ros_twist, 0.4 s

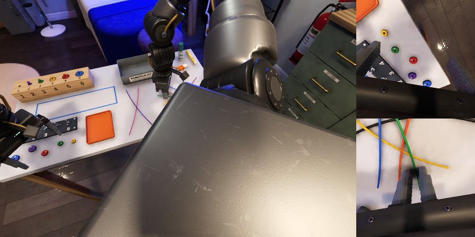R 343 -476 14, 0 -1 -100, -32 95 -1, 13. L 540 -60 94, 0 0 -100, 0 100 0, 110. Camera 82 -64 552, 24 -50 -83, -90 -44 0

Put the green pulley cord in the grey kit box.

right_twist: {linear: {x: -0.001, y: -0.001, z: -0.003}, angular: {x: 0.00, y: 0.00, z: 0.00}}
right_gripper: {position: 0.013}
left_twist: {linear: {x: 0.000, y: 0.000, z: 0.000}, angular: {x: 0.00, y: 0.00, z: 0.00}}
left_gripper: {position: 0.110}
